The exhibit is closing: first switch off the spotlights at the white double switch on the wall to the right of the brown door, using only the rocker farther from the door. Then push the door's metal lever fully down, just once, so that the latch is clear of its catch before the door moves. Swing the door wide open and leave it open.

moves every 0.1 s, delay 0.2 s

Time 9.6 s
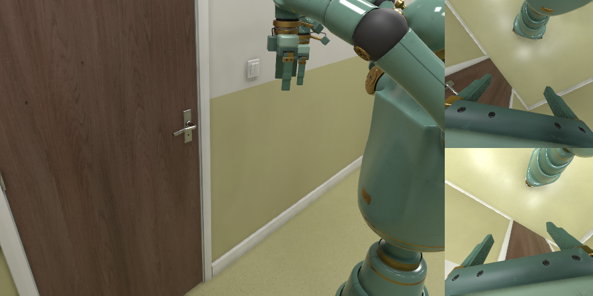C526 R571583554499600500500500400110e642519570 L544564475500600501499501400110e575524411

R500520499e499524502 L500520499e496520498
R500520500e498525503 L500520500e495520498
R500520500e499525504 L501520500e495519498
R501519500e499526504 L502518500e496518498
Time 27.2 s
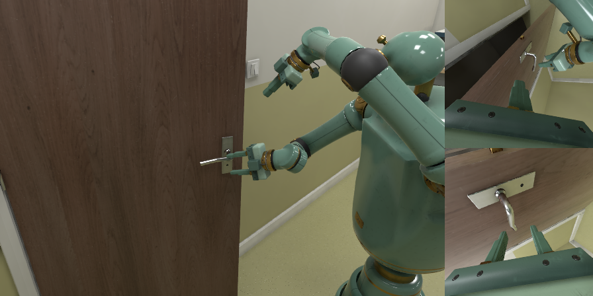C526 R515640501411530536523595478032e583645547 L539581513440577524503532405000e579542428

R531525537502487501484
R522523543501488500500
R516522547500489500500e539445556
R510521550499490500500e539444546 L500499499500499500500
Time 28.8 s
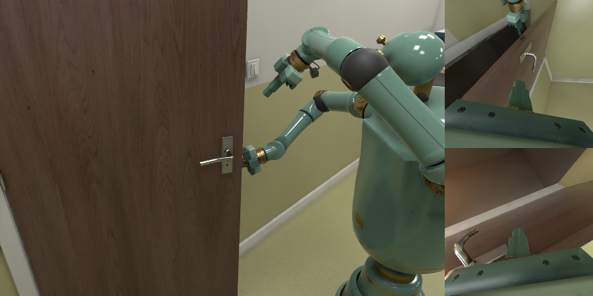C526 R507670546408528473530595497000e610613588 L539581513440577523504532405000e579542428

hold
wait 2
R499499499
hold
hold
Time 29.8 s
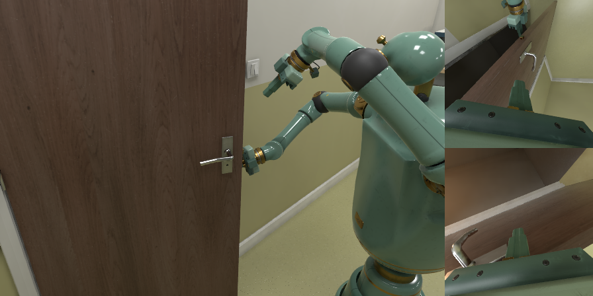C526 R507670545408528472530595497000e609613587 L539581513440577523504532405000e579542428

R506499482e496499499
R507499479
R509498474500499500500
R512498467
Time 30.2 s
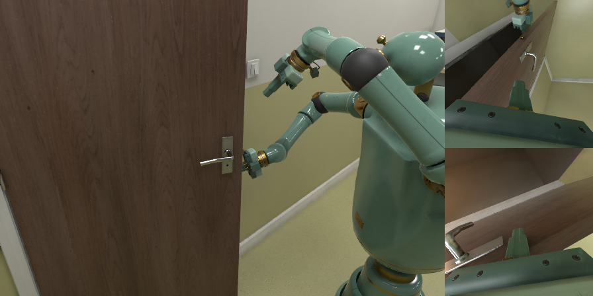C526 R509670538408528473530595497000e608613587 L539581513440577523504532405000e579542428

R514499461500498501500
R515499454499498501500
R515499451499498501500 L500499499
R515499447499498501500e483519485 L500499494500499501500
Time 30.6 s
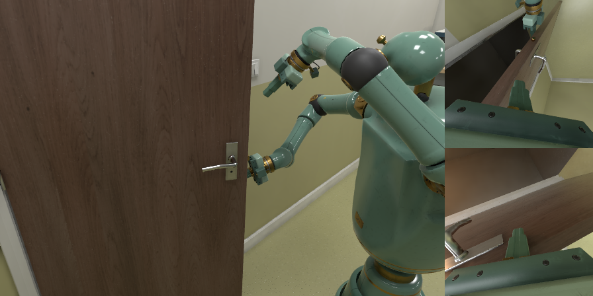C526 R515670522408527471529596497000e605617585 L539581513440577523504532405000e579542428

R514499446499498501500e480521482 L499499487500497502500
R512498445500498501500e480524478 L495498475499494503500
R510499446500498501500e481526475 L489497465498491504500
R508498448499498501500e481525472 L484498456497488504500
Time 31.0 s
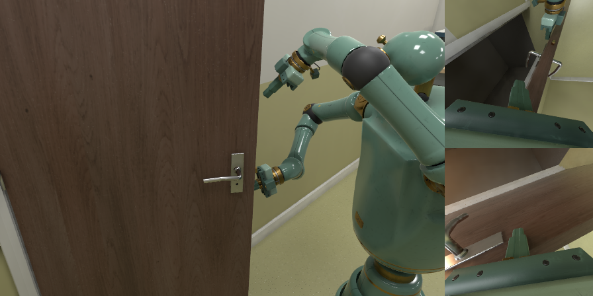C526 R520670500409526469528596497000e598626577 L538581507437575520507531405000e579540424

R507499451499498501500e482524471 L481499450496487505500
R505499452e483523469 L479499447496487505500
R504499452500498501500e484523465 L479499446495487504500
R503499452e485521464 L483499445495486504500
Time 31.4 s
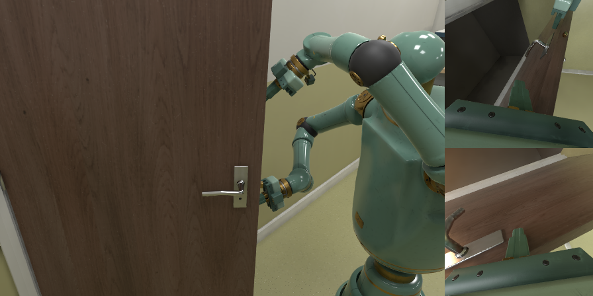C526 R523670479409525466527596497000e590637565 L530580488430571505522528407000e578535413

R502499454499498501500e486518464 L488500445495486504500
R501499457e488515465 L493499443494487504500
R500499461500499501500 L497500443494488503500
R499499466500499501500 L498499443495488502500
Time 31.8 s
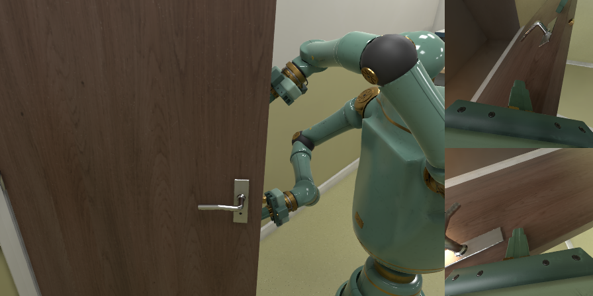C526 R523670460410524464526596497000e584645549 L524580465426566487538524410000e580531402

R499499472 L497500443495489502500
R499499481500499500500 L495499444495490501500
R500499487 L494499443495490501500
R500499494 L493499444496491501500
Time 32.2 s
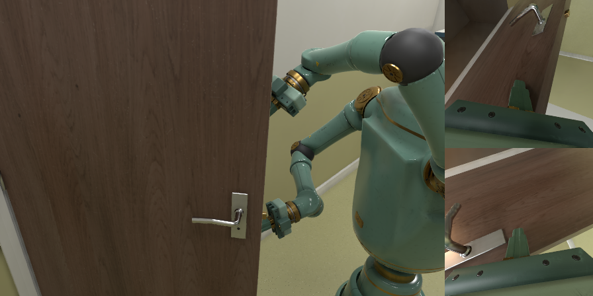C526 R522670448410523464525597498000e582648539 L522580441428563471550519416000e584528390

L491500446496492501500e502504468
L489500447496493500500e498509466
R500500499 L487500448497494500500e497513465
L485500447497494500500e499514464
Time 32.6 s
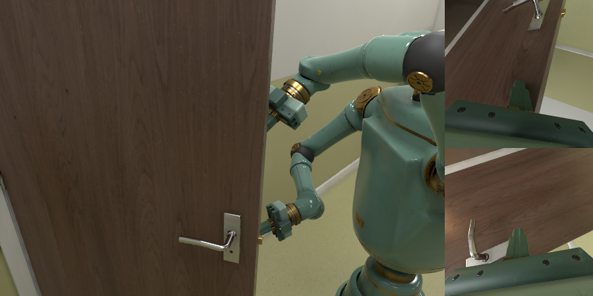C526 R522670447410523463526597498000e581649538 L518580418431560460559515421000e585529377

L484500447497495500500e502513467
R501499500 L482500449498496501500
L481499451498497501500
L480499452e502518470
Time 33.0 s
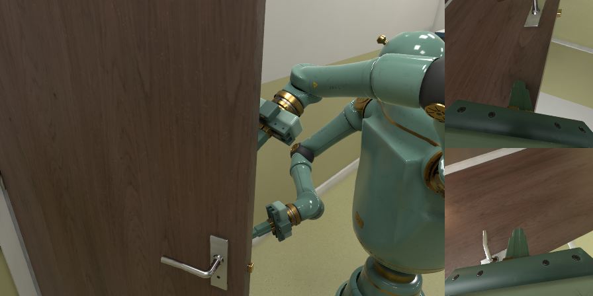C526 R522670446410523463526597498000e581649538 L511580396434558453564513425000e586535362

L478500452499498500500e500521470
L477501452
L475501453500500500500
L476500458
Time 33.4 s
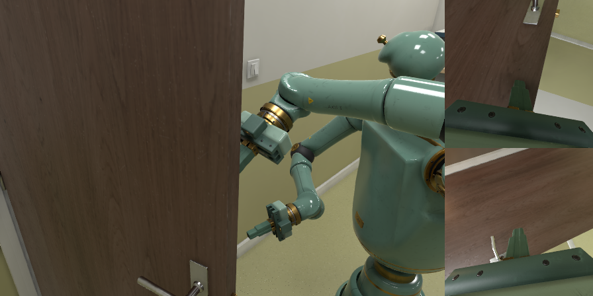C526 R522670447410523463526597498000e581649538 L501580376435558451566512426000e587542351

L478499463501501501500
L480499470
L483499475501502501500
L486499481
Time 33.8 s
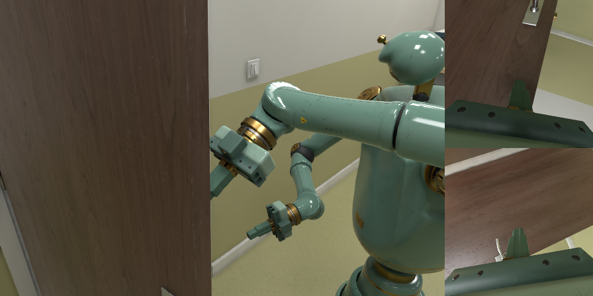C526 R522670447410523463526597498000e581649538 L492581359434558452566513426000e587548344

L490499486
L494499493500501500500
hold
hold
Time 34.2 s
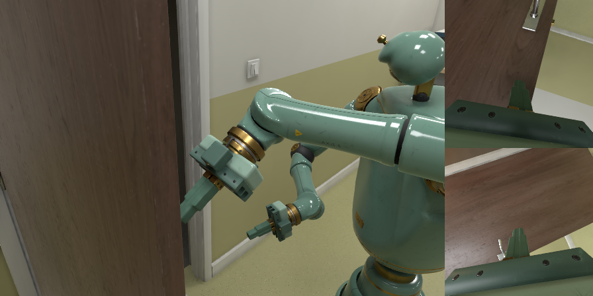C526 R522670447410523463526597498000e581649538 L487581353433558454564513425000e586551343

L501499500
hold
hold
R500500501
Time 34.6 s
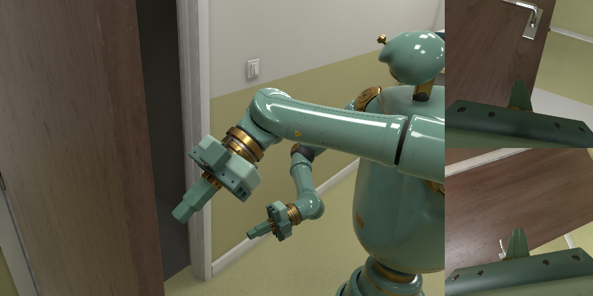C526 R522670447410523463526597498000e581649538 L487581353433558454564513424000e586551342

hold
hold
hold
R505499502500500500540 L510497507500500500540
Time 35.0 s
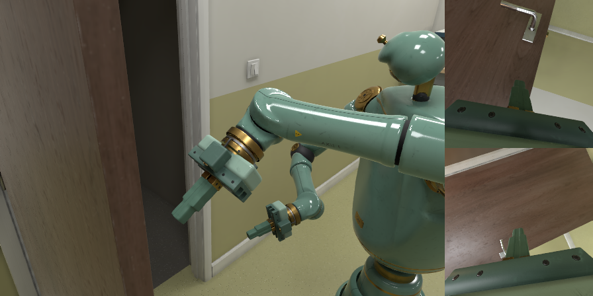C526 R522670447410523463526597498000e582649538 L487581353433558454564513424000e586551342

R510499504500500500540 L521494515500500500540
R513498506500500500540e504501507 L530491521500500501540
R514498506500500500540e504501507 L533491522500500500540e511497495
R512498505500500500531e504501506 L527493518500500500534e508499496
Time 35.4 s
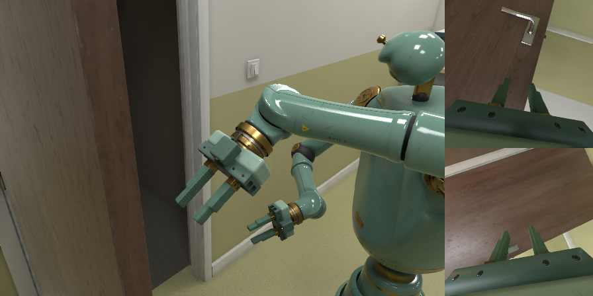C526 R526670448410523463526597498049e583649540 L494579358433558454564514424046e590549342

R509499503 L520495513e506497499
R504499502 L511497507e503496501
Le500498501
R500500500
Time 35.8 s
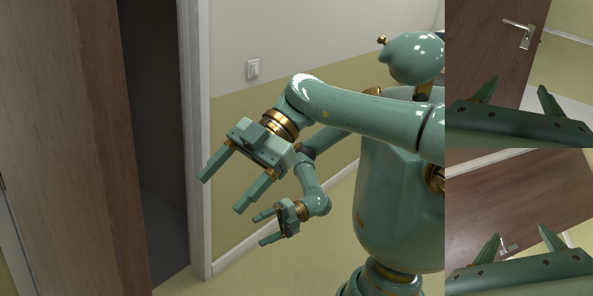C526 R529669450410523463526597498080e584650541 L503576364432558454564514424080e593548340

L500500500
hold
hold
L501499501
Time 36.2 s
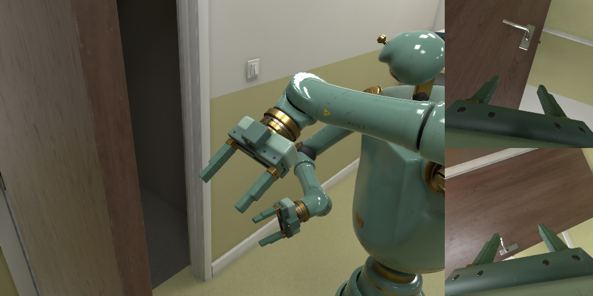C526 R529670450410523463526597498080e584649541 L503576364433558454564514424080e593548340

L501499501
hold
hold
hold
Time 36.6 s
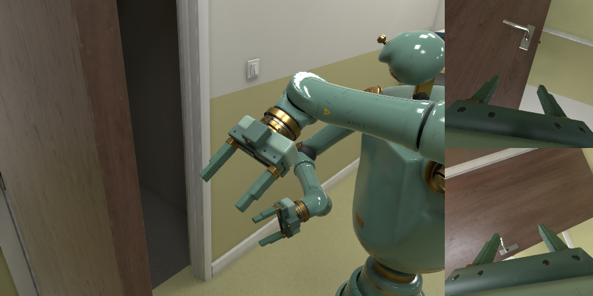C526 R529670450410523463526597498080e584649541 L503576364433558454564514424080e593547340

hold
hold
hold
hold
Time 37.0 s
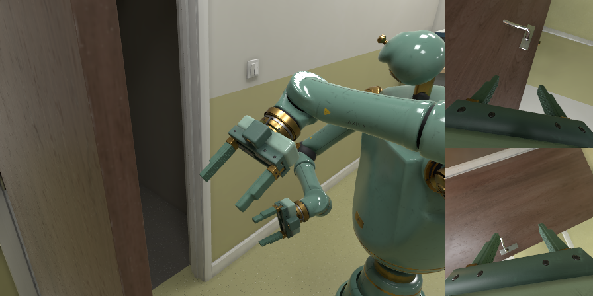C526 R529670450410523463526597498080e584649541 L503576364433558454564514424080e593547340

done
